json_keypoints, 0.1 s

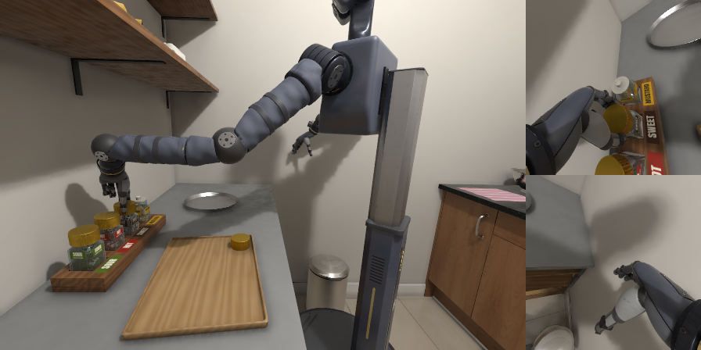R 442 -359 221, 0 0 -100, 100 0 0, 96, tips 15 -12 123, 21 106 124, 4 106 125, -13 107 122, -28 104 102. L 530 591 127, 0 0 -100, -93 38 0, 51, tips 15 -12 125, 24 -79 125, 7 -78 125, -9 -40 58, -21 -40 53. Base. Camera -250 866 395, 61 -76 -22, -78 -63 2
{"right": {"points": [442.0, -359.4, 341.2, 384.0, -359.0, 221.2, 500.0, -358.9, 221.3], "thumb": [15.0, -12.0, 123.1], "index": [21.1, 105.6, 124.2], "middle": [4.0, 106.3, 125.3], "ring": [-12.5, 106.7, 121.6], "little": [-28.1, 104.4, 102.2]}, "left": {"points": [530.2, 591.4, 247.2, 496.9, 604.8, 127.2, 563.1, 577.8, 127.2], "thumb": [15.4, -12.0, 124.5], "index": [24.0, -78.9, 125.3], "middle": [6.5, -78.0, 125.4], "ring": [-9.5, -40.2, 58.2], "little": [-21.3, -40.4, 52.9]}, "base": [0.0, 0.0, 0.000]}

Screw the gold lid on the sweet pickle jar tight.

{"right": {"points": [441.6, -360.1, 341.2, 383.7, -359.7, 221.2, 499.7, -359.5, 221.2]}, "left": {"points": [528.6, 591.2, 247.9, 502.7, 602.5, 127.8, 554.8, 579.6, 127.9], "thumb": [16.5, -37.7, 119.9], "index": [22.8, -66.9, 123.6], "middle": [6.3, -64.1, 122.2], "ring": [-10.0, -41.1, 56.9], "little": [-21.0, -40.9, 52.3]}, "base": [0.0, 0.1, 0.000]}
